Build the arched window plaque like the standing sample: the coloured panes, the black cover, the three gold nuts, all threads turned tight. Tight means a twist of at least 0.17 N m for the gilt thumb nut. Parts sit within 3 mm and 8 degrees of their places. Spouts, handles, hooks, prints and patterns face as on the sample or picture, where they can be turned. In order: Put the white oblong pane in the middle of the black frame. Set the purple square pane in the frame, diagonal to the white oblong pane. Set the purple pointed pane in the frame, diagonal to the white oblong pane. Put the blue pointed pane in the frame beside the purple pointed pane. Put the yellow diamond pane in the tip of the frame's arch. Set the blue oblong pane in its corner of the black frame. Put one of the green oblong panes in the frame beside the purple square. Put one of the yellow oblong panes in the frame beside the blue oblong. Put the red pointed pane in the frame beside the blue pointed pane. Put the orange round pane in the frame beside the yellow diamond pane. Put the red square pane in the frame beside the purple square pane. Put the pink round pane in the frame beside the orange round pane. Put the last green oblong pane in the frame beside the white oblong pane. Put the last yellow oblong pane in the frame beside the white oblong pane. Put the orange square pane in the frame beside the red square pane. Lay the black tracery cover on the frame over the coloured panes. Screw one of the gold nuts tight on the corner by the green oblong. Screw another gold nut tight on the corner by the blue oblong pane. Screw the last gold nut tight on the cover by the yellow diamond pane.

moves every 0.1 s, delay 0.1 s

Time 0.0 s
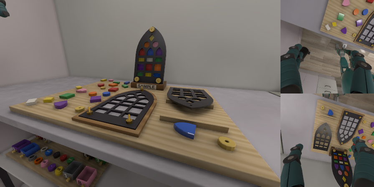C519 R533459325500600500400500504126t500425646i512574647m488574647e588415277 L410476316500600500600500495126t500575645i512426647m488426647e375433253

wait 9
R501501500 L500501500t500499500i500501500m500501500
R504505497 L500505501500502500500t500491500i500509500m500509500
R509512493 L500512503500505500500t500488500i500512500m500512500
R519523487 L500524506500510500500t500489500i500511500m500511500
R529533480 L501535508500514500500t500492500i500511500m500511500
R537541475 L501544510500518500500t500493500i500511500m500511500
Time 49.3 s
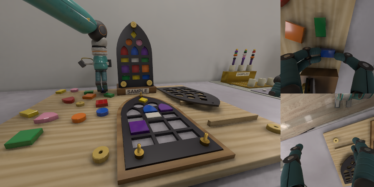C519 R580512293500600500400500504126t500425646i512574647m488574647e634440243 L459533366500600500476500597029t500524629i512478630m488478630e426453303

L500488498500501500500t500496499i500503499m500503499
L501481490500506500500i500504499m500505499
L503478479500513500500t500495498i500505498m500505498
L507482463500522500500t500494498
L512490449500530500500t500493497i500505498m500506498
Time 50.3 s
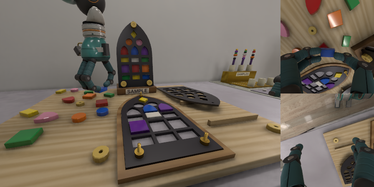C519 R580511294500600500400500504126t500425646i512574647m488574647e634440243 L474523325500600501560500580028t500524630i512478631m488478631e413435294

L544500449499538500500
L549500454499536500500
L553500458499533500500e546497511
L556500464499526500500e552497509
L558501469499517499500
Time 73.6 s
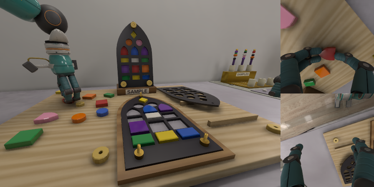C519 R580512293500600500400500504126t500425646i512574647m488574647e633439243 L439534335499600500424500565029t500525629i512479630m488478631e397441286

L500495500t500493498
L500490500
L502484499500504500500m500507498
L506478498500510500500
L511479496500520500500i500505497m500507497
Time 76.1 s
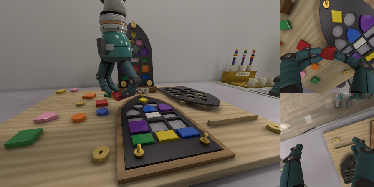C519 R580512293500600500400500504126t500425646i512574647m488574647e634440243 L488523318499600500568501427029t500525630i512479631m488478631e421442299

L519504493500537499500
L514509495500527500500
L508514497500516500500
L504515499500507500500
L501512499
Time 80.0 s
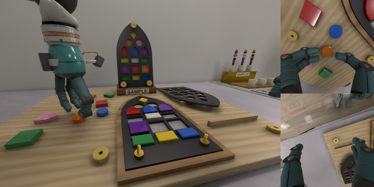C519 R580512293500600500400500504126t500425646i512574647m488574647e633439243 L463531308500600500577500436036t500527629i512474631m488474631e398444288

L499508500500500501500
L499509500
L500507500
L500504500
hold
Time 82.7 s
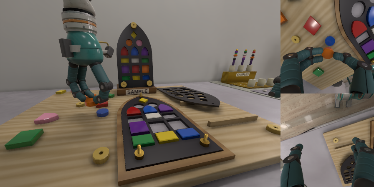C519 R580512293500600500400500504126t500425646i512574647m488574647e633439243 L478524315499600499592501460022t500522630i512483631m488483631e409441294

L551500523500473500500i500506497
L546502521501476500500m500508496
L538506517501480499500t500491496
L525512511500487499500
L513516506500493500500
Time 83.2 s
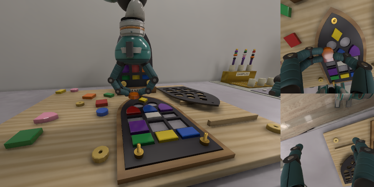C519 R580512293500600501400500504126t500425646i512574647m488574647e633439243 L497526324499600499600501493022t500522630i512483631m488483631e431444302

L505514502
L501509500
L499504500501500499500
hold
L500500500
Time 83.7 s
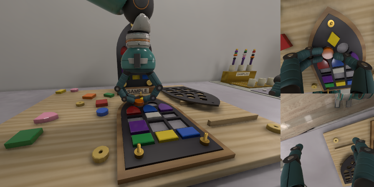C519 R580512293500600501400500504126t500425646i512574647m488574647e633439243 L499530325499600500600501496022t500522630i512483631m488483631e433446303

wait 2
L499501500
L499502500
L499504500
L500505500
hold
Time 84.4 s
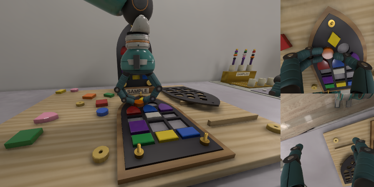C519 R580512293500600500400500504126t500425646i512574647m488574647e634439243 L498532325500600500600500496022t500522630i512483631m488483631e433447303

L500501500
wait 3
Lt500493497i500505498m500506497
L500501500t500498499i500502499m500502499
L500500500t500501500i500499500m500499500
L500499500t500502500i500498500m500498500
L500494500t500504500i500496500m500496500
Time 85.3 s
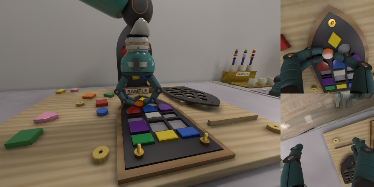C519 R580512293500600500400500504126t500425646i512574647m488574647e633439243 L498532325500600500600500496023t500523630i512482631m488482631e433447303

L500489500t500508500i500490500m500490500
L497483501500499500500t500506500
L492480501500497500500t500503500
L481484504500492500500
L469492506500488500500e475490492
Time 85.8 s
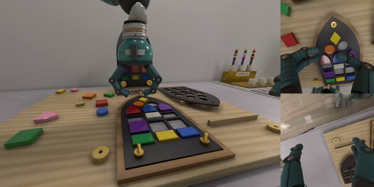C519 R580512293500600501400500504126t500425646i512574647m488574647e633439243 L492524326500600500600500504040t500529630i512472631m488472631e428443301

L458500508499484500500
L453505509499482500500
L456512509499483500500t500500499
L464515508500486500500
L476514505500491501500
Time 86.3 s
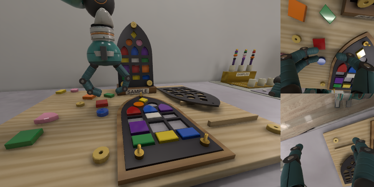C519 R580512293500600500400500504126t500425646i512574647m488574647e634439243 L471529330500600499594500533040t500529629i512472631m488472631e411444296

L488509502500495501500
L496504501
hold
hold
hold
L500504500
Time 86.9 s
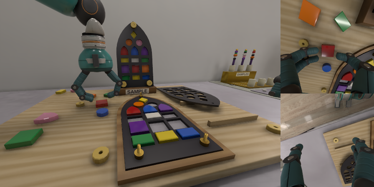C519 R580512293500600501400500504126t500425646i512574647m488574647e633439243 L469530330499600500594501535040t500529629i512472631m488472631e409445295

L500508500500501500500
L500509500
L500507500
hold
hold
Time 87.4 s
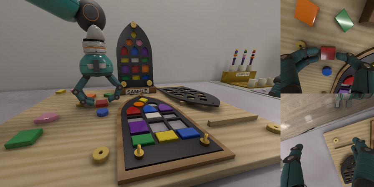C519 R580512293500600500400500504126t500425646i512574647m488574647e633439243 L469534330499600500594501534040t500529629i512472631m488472631e410447296

L500500500
hold
Lt500496500i500505499m500505499
Lt500495500m500506499
Li500505500
Lt500497500i500505500m500505500
Li500505500m500505500
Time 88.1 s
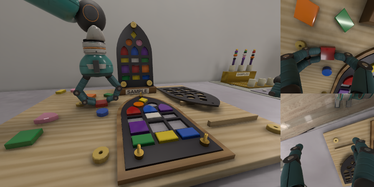C519 R580512293500600500400500504126t500425646i512574647m488574647e633439243 L469534330499600500594501534030t500525629i512477631m488478630e410447296

Lt500502500i500501500m500501500
Lt500499499i500501499m500501499
Lt500498498
Lt500496499i500503499m500503499
L500499500
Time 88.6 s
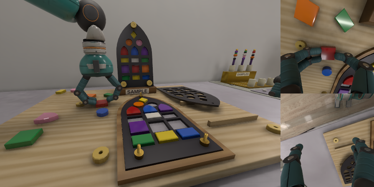C519 R580512293500600500400500504126t500425646i512574647m488574647e633439243 L469534330499600499594501534029t500525629i512479630m488479630e410447296

L500497500t500496499i500504499m500504499
L500493500t500495498i500504499m500504499
L501488499t500494498i500505499m500505499e502489498
L507481495e504486498
L515477489500501501500t500493497i500506498m500506498
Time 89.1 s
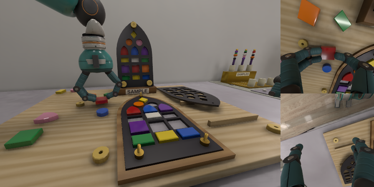C519 R580512293500600500400500504126t500425646i512574647m488574647e633439243 L470529329499600500594501535028t500525630i512480631m488480631e410443295

L527482480500503502500
L537491472499504503500t500491496i500507497m500507497
L543497467499504502500
L545499466499504502500
L546500465499504503500e545494508
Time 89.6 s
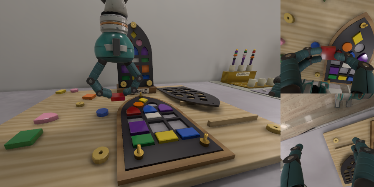C519 R580512293500600500400500504126t500425646i512574647m488574647e633439243 L492524313495600499596505528028t500525630i512480631m488480631e425439299

L545500466499504503500e547495506
L540502469499504502500e543497503
L533506475499503501500
L521511483499502501500
L511514491
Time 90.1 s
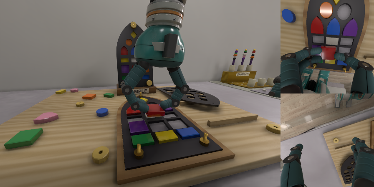C519 R580512293500600500400500504126t500425646i512574647m488574647e633439243 L509527300491600498597510522028t500525630i512480631m488480631e446438301

L504513497
L501509500
L500504501
L500502500
hold
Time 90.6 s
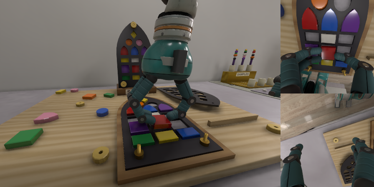C519 R580512293500600501400500504126t500425646i512574647m488574647e633439243 L510530300491600498597509522028t500525630i512480631m488480631e448441302

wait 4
L499499500
hold
hold
hold
L500501500501500500500
L500502500
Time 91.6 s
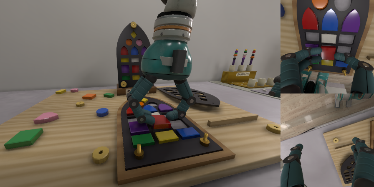C519 R580512293500600500400500504126t500425646i512574647m488574647e633439243 L510530300491600498597509522028t500525630i512480631m488480631e448441302

L500504500
L500505500
hold
hold
hold
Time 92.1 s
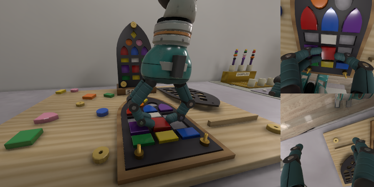C519 R580512293500600500400500504126t500425646i512574647m488574647e633439243 L510532300491600499597509522028t500525630i512480631m488480631e448441302

L500501499t500495498i500504499m500504499
Lt500500501i500501500m500501500
L500500500t500502500i500498500m500498500
L500498500t500503500i500497500m500497500
L500494500t500504499i500495500m500495500
L500490501t500501500
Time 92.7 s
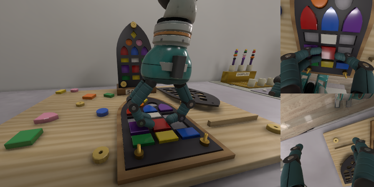C519 R580512293500600500400500504126t500425646i512574647m488574647e633439243 L510531299491600499597509522032t500527630i512478631m488478631e448441302

L497484503
L492481507501498500500t500498500
L481485516501495500500
L469493525500492499500
L458498534500489499500
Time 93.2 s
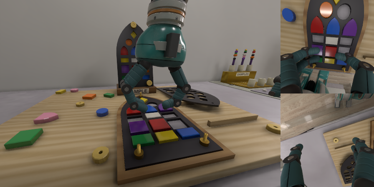C519 R580512293500600501400500504126t500425646i512574647m488574647e633439243 L504524304491600499596509527035t500527630i512475631m488475631e438437301

L452500539500487499500e457500494
L450500541500486499500
L450500540501486499500
L450500540501487499500
L450501541501487499500
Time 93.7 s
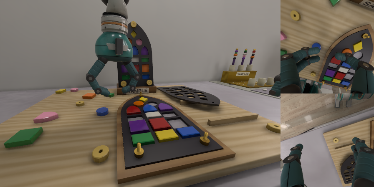C519 R580512293500600501400500504126t500425646i512574647m488574647e634439243 L475523327495600498585506552034t500527630i512475631m488475631e416439296

L450500541501486499500
L450500540501486499500e480506493
L450500540501487499500e484506494
L450500541501487499500e489508497
L449504540501486499500
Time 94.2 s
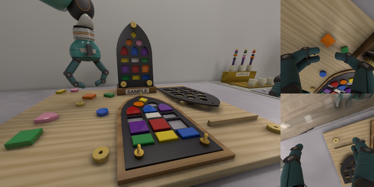C519 R580512293500600500400500504126t500425646i512574647m488574647e633439243 L447523348498600497570503572034t500527630i512475631m488475631e405444293

L452506540502487499500
L457511535501488499500
L465515528501490500500
L477514519501494500500
L488509510501497500500
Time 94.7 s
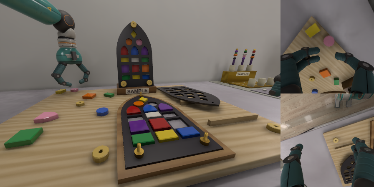C519 R580512293500600501400500504126t500425646i512574647m488574647e634439243 L426529365500600498554501584034t500527630i512475631m488475631e407453296

L495504504
hold
hold
hold
L501503501501500501500
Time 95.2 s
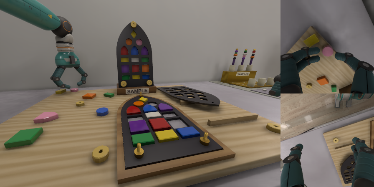C519 R580512293500600501400500504126t500425646i512574647m488574647e633439243 L425530366500600499553501585034t500527630i512475631m488475631e407454296

L502507501
L501508500
L500506500
L500503500
hold
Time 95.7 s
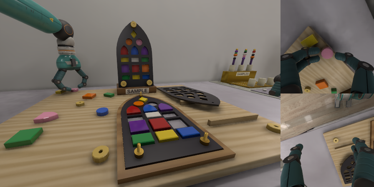C519 R580512293500600500400500504126t500425646i512574647m488574647e634439243 L425533366499600500553501585034t500527630i512475631m488475631e407455297

hold
L500501500t500495500i500506500m500506500
hold
hold
Lt500497499i500506499m500506499
Lt500498500i500506500m500506500
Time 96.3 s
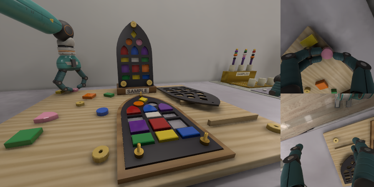C519 R580512293500600500400500504126t500425646i512574647m488574647e633439243 L425533366499600500553501585024t500522630i512481631m488481631e407456297

Lt500502500i500501500m500502500
Lt500499498i500502498m500502498
Lt500495497i500504497m500504497
Lt500493496i500505497m500505497
Lt500493497
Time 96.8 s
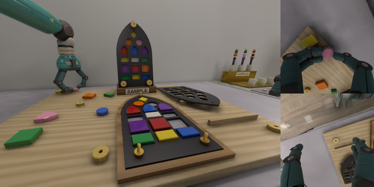C519 R580512293500600500400500504126t500425646i512574647m488574647e633439243 L425533366499600500553500585023t500522629i512482631m488483631e407456297

Lt500491496i500507497m500507497
L500498500
L500495500
L500490500
L504485496
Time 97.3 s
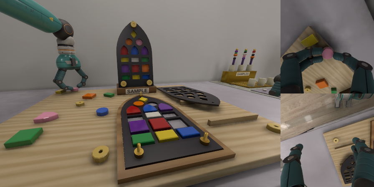C519 R580512293500600500400500504126t500425646i512574647m488574647e634439243 L425530366499600500553500585022t500522629i512482631m488483631e407455296

L510479490
L519479480499500501500
L530486470e494478492
L539494464499500501500
L545498462498500501500
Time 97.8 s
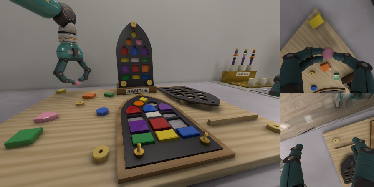C519 R580512293500600500400500504126t500425646i512574647m488574647e634439243 L438523354498600499553502585022t500522629i512482631m488483631e404445292

L548499463
L551500466498500500500
L553500469498500500500
L556500472498500500500e529493511
L557500476498500501500e538493513
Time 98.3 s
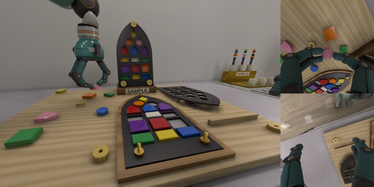C519 R580512293500600500400500504126t500425646i512574647m488574647e634439243 L466523336497600497553505585022t500522629i512482631m488483631e413440295

L558500480498500501500e542496513
L559501483498500500500e544502513
L560500486498500500500e548503510
L556501490
L550503493499500500500
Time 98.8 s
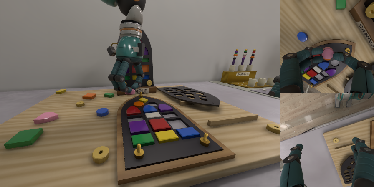C519 R580512293500600500400500504126t500425646i512574647m488574647e633439243 L498523328495600494553508584022t500522629i512482631m488483631e438441302

L536509496
L521514498
L510514500
L503511501
L500507500
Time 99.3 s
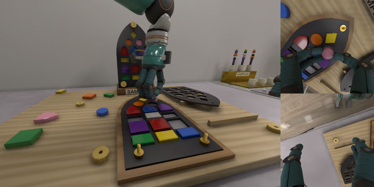C519 R580512293500600500400500504126t500425646i512574647m488574647e633439243 L509529327495600493553509584022t500522629i512482631m488483631e449446303

hold
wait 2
L500500500
L500501500501501501500
L500503499
L500503499
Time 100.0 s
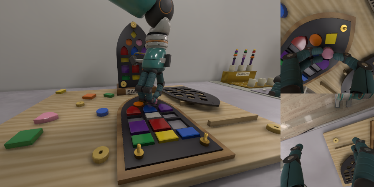C519 R580512293500600500400500504126t500425646i512574647m488574647e633439243 L509530327494600494554508584022t500522629i512482631m488483631e449446303

L500502500
hold
hold
L500501500t500493497i500505498m500505498
Lt500498499i500502499m500502499
Lt500501500i500499500m500499500
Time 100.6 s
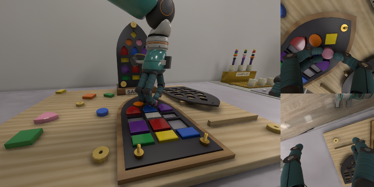C519 R580512293500600500400500504126t500425646i512574647m488574647e633439243 L509531327494600494554508584022t500522629i512482631m488482631e449447303

L500499500t500503500i500498500m500498500
L500495500t500504500i500496500m500496500
L499489500t500502500i500495500m500495500
L497484498500499500500
L492481495500498500500t500499500i500498500
